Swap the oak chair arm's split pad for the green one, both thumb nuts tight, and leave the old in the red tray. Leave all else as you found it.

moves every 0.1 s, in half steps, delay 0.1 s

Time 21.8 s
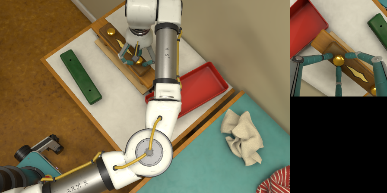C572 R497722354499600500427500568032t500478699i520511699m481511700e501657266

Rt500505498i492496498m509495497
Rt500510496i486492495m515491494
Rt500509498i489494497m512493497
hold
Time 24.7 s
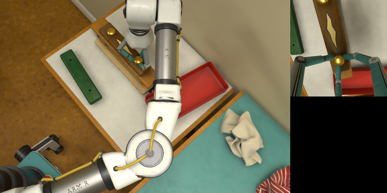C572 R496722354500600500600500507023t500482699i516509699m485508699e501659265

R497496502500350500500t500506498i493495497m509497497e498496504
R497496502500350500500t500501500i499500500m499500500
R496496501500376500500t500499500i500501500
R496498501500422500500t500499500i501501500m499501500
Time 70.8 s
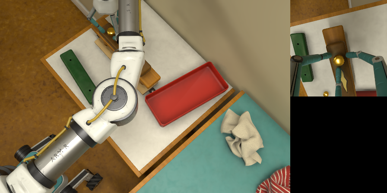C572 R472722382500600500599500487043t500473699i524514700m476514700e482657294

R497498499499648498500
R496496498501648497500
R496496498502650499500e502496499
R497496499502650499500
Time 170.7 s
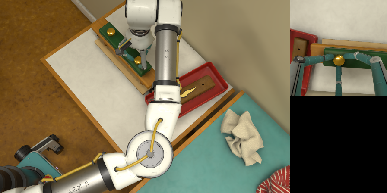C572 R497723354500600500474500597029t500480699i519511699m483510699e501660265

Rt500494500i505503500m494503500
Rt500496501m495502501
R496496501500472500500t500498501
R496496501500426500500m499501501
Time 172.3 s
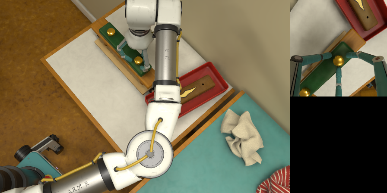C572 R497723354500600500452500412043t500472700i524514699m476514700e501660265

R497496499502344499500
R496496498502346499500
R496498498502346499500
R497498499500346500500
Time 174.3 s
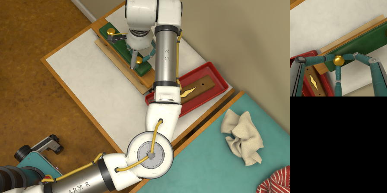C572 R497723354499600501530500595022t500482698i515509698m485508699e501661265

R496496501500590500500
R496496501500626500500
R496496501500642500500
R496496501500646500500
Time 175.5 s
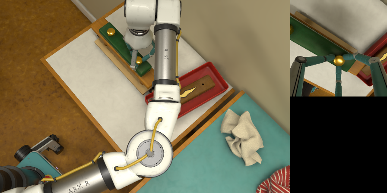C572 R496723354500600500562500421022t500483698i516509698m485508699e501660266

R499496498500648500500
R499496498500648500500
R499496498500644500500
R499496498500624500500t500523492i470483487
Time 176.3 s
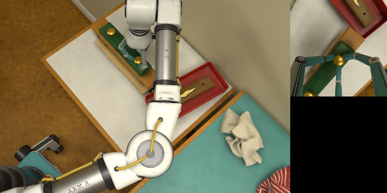C572 R496723354500600500430500428022t500483698i516509698m485508699e501660265

R496496498500576500500
R496496498500576500500
R496496498500576500500
R496496498498576501500
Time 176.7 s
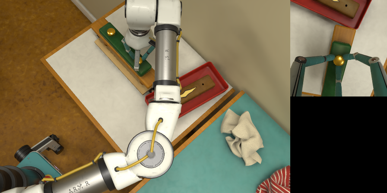C572 R497723354500600501407500464022t500483698i516509698m485508699e501660265

R496496498498574501500
R496496498500574500500
R496496498500574500500m531485486
R494496499500576500500
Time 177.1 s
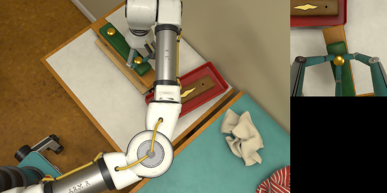C572 R497723354500600500400500506022t500483698i516509698m485508699e501660265

R494496499500576500500
R494496499500576500500e498494501
R494496499500576500500i468486486m528481486
R494496499500576500500t500520493i470491488m524481488
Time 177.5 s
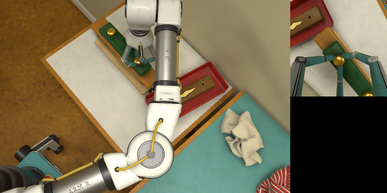C572 R497723354500600501412500548022t500483698i517505698m488513699e501660265

R494496499500574500500t500517495i471495490m520479490
R496496501500574500500t500519493i468495488m522477488
R496496501500576500500t500522492i465496487m524473486
R496496501500576500500i464499487m522470486
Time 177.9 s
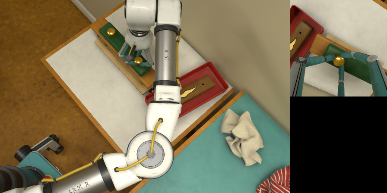C572 R497723354500600500440500580022t500484698i518501698m490515698e501659265

R494496502500572500500i463502487m519467486
R495496503500552500500i463504487m517465486
R497496502500530500500t501522492i462506487m516463486
Rt501522492i465510488m516461485
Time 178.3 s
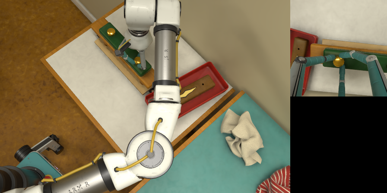C572 R496723354500600500472500596020t500484698i514498697m490517698e501660265

hold
Rt501522492i468511489m517460485
hold
R498498501500500500500
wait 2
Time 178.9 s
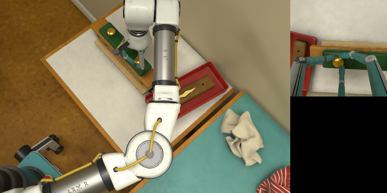C572 R495723354500600500475500597020t500484698i513498697m490516698e501660265

R500498500
R497498499
hold
hold
hold
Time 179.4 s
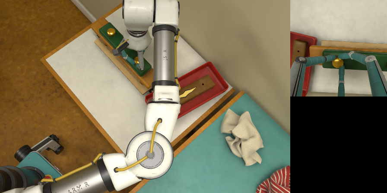C572 R495723354500600500474500597019t500484698i512498697m488516698e501660265

hold
R497498499500500500500t501521492i470512490
hold
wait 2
R504496502t501513496i484502495m516479492
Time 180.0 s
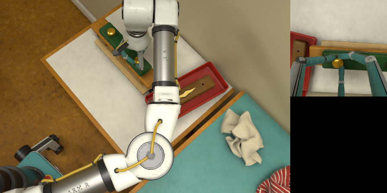C572 R495723354500600501474499597019t500485698i512498697m488516699e501660265

R508496504498504501500t500502499i497501499m502496499
Rt500499500i500501500m499500500
Rt500499500i500502500m497500501
Rt500499500i499503500
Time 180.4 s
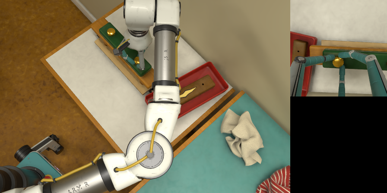C572 R496723354499600500475500597024t500482698i516497697m489518698e501660265

R501496502t500499499i499503499m496501500
Rt500492500i507511500m490501500
Rt500490501i509513501m487500500
Ri509514502m492497501
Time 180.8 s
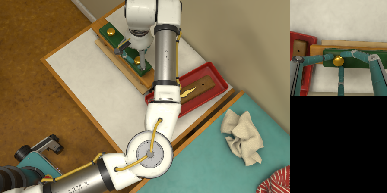C572 R496723354499600500476500597035t500476698i521504697m481518699e501660265

R497496499500474500500t500499501i502507502m498496501
R497496499500432500500
R498496501501392497500t500501500
R498498501501370497500i499500500
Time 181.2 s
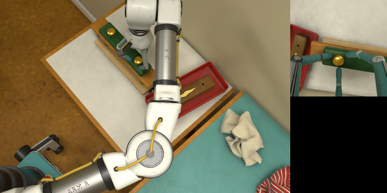C572 R496722354499600500456499590043t500472699i525514700m476514700e501660265

R500498500501360497500t500505500i495498500m505497500
R500498500500358500500t500511500i490495500m510494500
R500498500500382500500t500503500i495497499m505497499
R497498499500424500500t500511497i485491495m515491495
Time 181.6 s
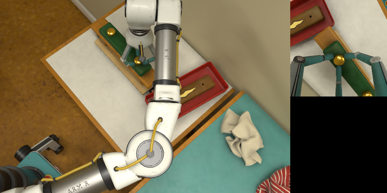C572 R497723354500600500405500533028t500480699i518511700m483510700e501660266

Rt500503500i500499500m501500500
Rt500507498i489493497m511494497
Rt500516495i478486491m523489491
Rt500523491i469480485m532484485
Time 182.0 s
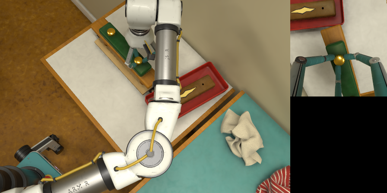C572 R497723355500600500400500510023t500483698i516511699m484507699e501660266

R497496499500504500500i470480486
R497496499500524500500t500521492m531487486
R497496499500546500500i471479486
R497496499500562500500
R496496498499568498500i470482486m530486487
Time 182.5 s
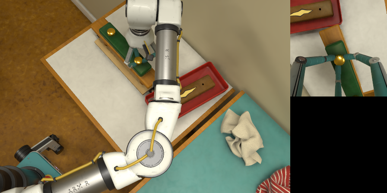C572 R497723355499600500402499520022t500484698i517510699m486508698e501660266

R496496498499570498500i468484486m528484487
R495496496500572500500i466487486m525482487
R495496496500572500500i464490486m522480488
R494496495500570500500i462493486m520478488
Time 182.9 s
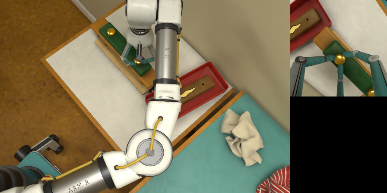C572 R497723355500600500417500556022t500484698i521505699m491512698e501660266

R496496498500494500500i460495486m518475488
Ri461497486m519471487
Ri462499486m520469486
hold
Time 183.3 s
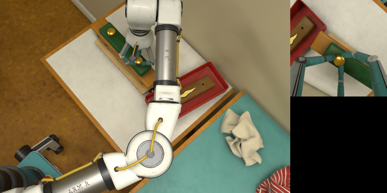C572 R497723354500600500424500566022t500484698i518504698m489513698e501660266

Rt501521492i463498486m522470486
R498498501500500500500
Rt501521492i463499486m522469486
hold
Rt501520493i462500486
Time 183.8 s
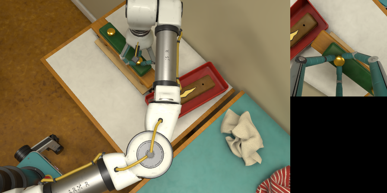C572 R497723354499600500421500562021t500484698i517506698m485510699e501660266

R497498499500500500500
Rt501520492i462501486m523470485
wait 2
Rt501519493i463501486m524469485
R497498499500500500500
hold
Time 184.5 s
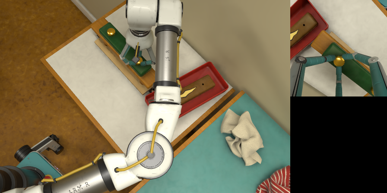C572 R497723354499600500421499561021t500485698i515508698m484510699e501661265

hold
hold
R499496506501504497500t500512496i478499493m515481492
R500496507t500502499i496500499m503497499
R501496509t500499500i501500500m499500500
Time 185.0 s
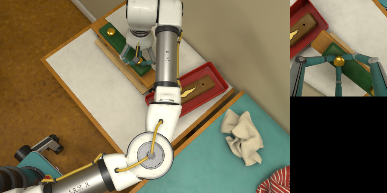C572 R497723354499600500420499560022t500484698i515508699m483510699e501661265

Rt500499500i500501500m498501500
Rt500499500i499502500m498501500
Rt500498500i498502499m497502500
Rt500494500i501505499m495503500
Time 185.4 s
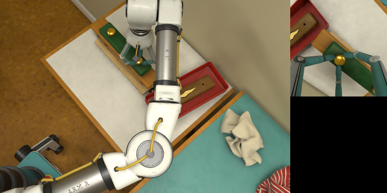C572 R497723355500600500421500562028t500482698i521508699m482510699e501660266

Rt500492501i502506500
Rt500495501i502505500
Rt500496501i503503500m497502500
Rt500497500i503501500
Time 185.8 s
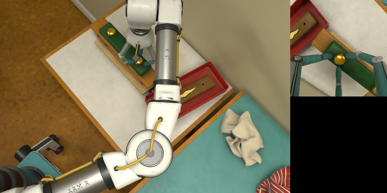C572 R497723355500600501421500562040t500474699i523514699m477513699e501660266

R496496498t500497500
R496494498
R496486498t500498500i502500500m498501500
R495460496
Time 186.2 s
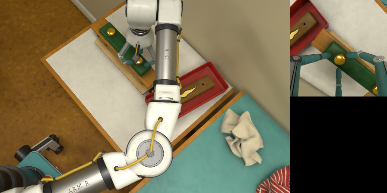C572 R497722355500600501421500562046t500471699i526515699m475515699e501660266

R493432493t500496500i503501500m497502500
R488414482t500492500i507504500m493504500
R479412469t500497500i503502500m497502500
R476418461t500494500i506504500m494503500
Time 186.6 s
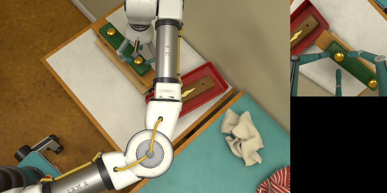C572 R497714354500600501421500562056t500465699i530517699m471517699e501656265

R474424458t500497500i503502500m497502500
R472426456t500491500i507504500m492504500e506456469
R472428456t500497500i502501500m497502500e504448466
R474432458t500494500i506503500m494503500e501442463
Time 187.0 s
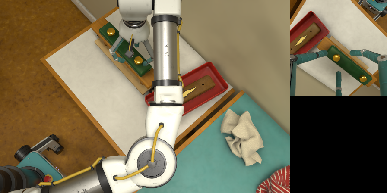C572 R493701347500600501421500562069t500459699i536520699m465520699e502650261

R477438462t500497500i503502500m497502500e499446467
R483452471t500492500i507504500m493504500
R487466480t500489500i510506500m490506500
R492480488t500485500i514508500m487508500
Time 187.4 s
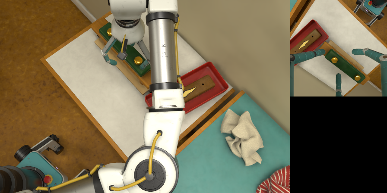C572 R489691341500600501421500562083t500452699i541524699m459524699e502641255

Rt500486500i513507500m488507500
hold
hold
hold
